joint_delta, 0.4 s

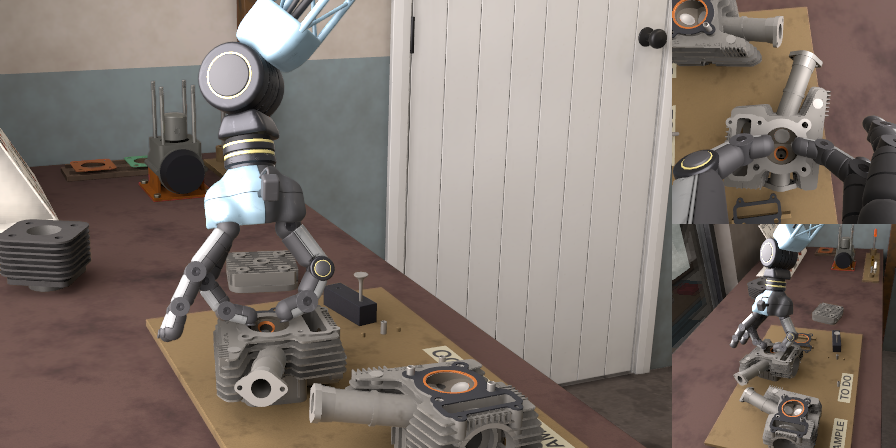R joints 9 50 14 93 18 47 -28, 745 122 96, -14 39 -91, 96 29 -2, 21, tips 0 -24 158, 30 107 169, 0 20 160, -30 109 169. Torso joints 550. Camera 621 1205 540, 4 -96 -29, -100 -4 1

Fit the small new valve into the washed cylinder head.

R515459486523481514494520t500490501i500517488m500511499r500515489
